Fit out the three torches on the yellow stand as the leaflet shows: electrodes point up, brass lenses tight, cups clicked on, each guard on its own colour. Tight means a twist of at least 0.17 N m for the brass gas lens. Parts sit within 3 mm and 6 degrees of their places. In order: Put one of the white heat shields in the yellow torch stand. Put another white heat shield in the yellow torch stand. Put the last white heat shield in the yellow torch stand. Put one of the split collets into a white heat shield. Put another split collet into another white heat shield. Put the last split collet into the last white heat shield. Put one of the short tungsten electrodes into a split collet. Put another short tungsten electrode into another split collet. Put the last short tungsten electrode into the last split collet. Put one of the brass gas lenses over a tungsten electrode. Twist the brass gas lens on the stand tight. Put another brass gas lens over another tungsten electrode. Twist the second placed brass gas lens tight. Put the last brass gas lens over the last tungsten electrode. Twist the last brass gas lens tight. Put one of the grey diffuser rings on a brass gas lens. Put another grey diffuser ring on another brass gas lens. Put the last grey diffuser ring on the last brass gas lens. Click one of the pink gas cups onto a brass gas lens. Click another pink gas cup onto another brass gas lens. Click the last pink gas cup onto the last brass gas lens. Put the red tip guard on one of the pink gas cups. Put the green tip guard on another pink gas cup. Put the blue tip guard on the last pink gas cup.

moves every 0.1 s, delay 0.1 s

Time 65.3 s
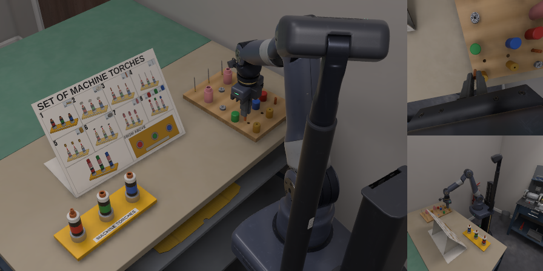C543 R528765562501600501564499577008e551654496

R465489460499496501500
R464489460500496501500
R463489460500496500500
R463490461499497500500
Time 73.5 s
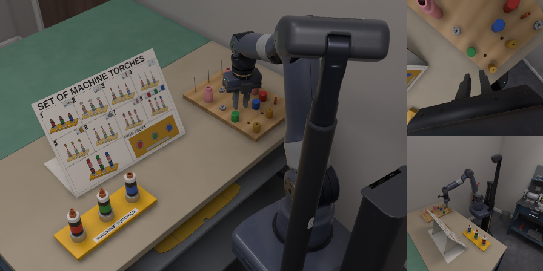C543 R532761572499600499598501521021e553658505

R538512537501511499500
R538513538501511500500
R538513536500509500500
R537514535500505499500
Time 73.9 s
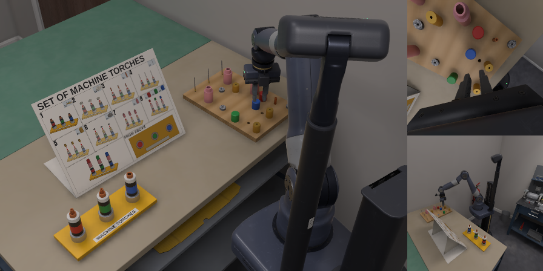C543 R549767588499600500600501505021e558665517

R531514530501502499500
R522512521
R512507511
R505503504
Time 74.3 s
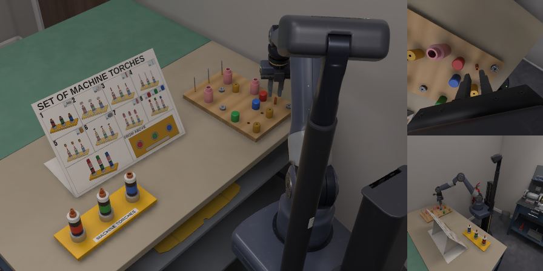C543 R561773599500600500600500501021e563672526

hold
hold
hold
hold
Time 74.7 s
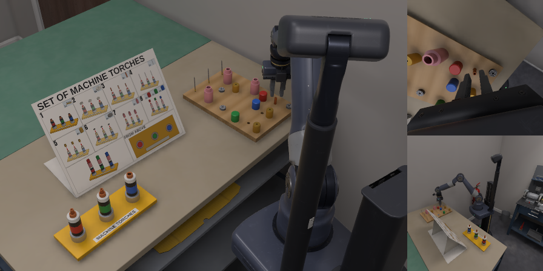C543 R562773600500600500600500502021e563672526

R499502499
R499506498
R499509498
R500509499
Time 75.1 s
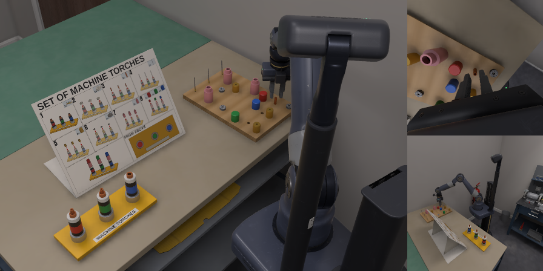C543 R561776600500600500600500502021e562673527

R500509499
R500506499
R500503499
R500501499
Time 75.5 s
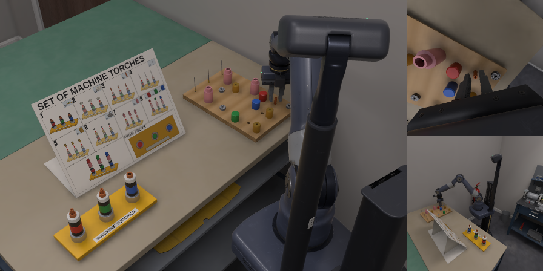C543 R561779600500600500600500502021e562674528

hold
hold
R500499499500500500479
hold
hold
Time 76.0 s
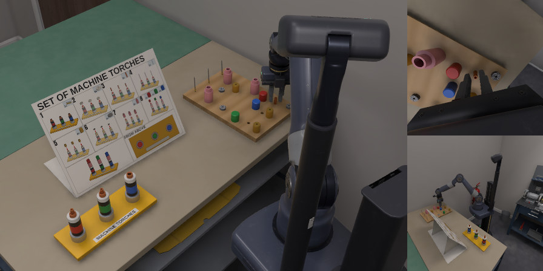C543 R561779599500600500600500502014e562674528

hold
R501499500
R501493500
R499487498
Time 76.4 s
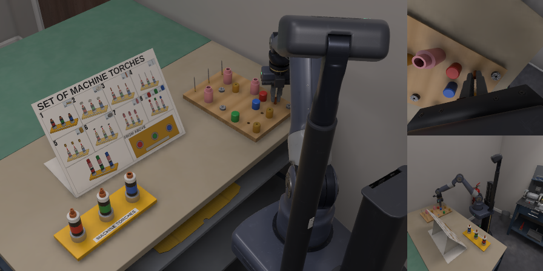C543 R561779600500600500600500502008e562674528

R494483494
R487483487
R477484476500496500500
R468486468500492500500
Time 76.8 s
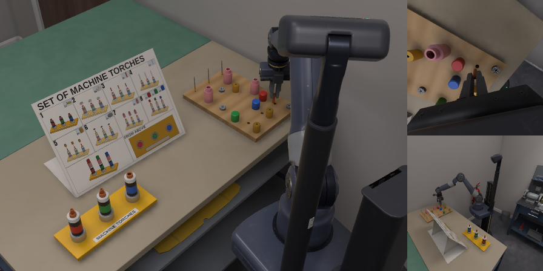C543 R557772596500600500600500502008e560668521

R464487464500490500500
R463488464500489501500
R463489463499489501500
R463489464499490500500
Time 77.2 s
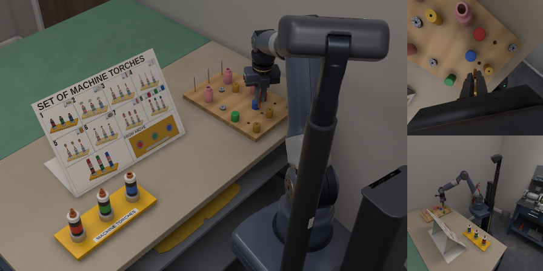C543 R541767581500600501598500518008e554660509

R462489464500489500500
R463490463500489501500
R463490463499489501500
R463490464499489500500
